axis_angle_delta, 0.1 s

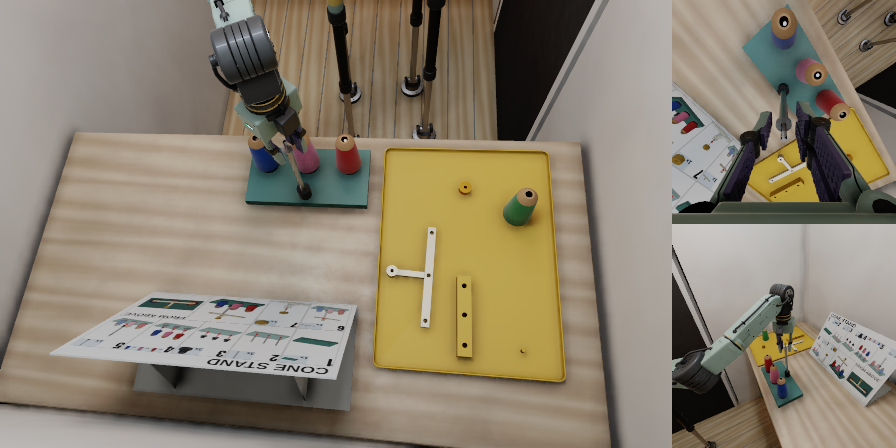R 726 -245 218, 0 1 -100, -68 73 1, 28. Base. Camera 1160 -118 938, -36 -7 -93, 8 99 -11

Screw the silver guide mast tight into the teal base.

position: 0.0 0.0 0.3; rotation: -0.02 -0.01 1.00 26.0
base: 0.0 0.0 0.0
